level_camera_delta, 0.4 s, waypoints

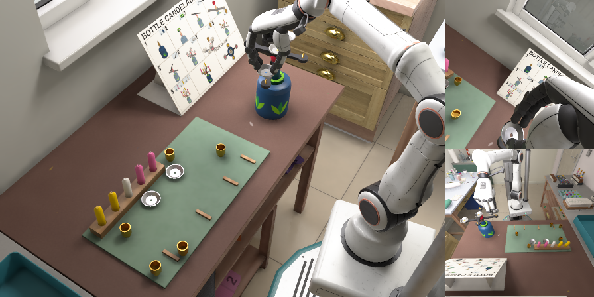R 130 876 1089, 0 100 -3, -85 2 53, 29, tips 22 42 176, 33 89 177, 9 94 178, -14 60 80, -31 60 72. Camera 1934, 1 75 66, 100 -1 0

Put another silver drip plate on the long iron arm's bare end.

R501508502501498500485t501512497i499497500m500493497r500500500l501499500
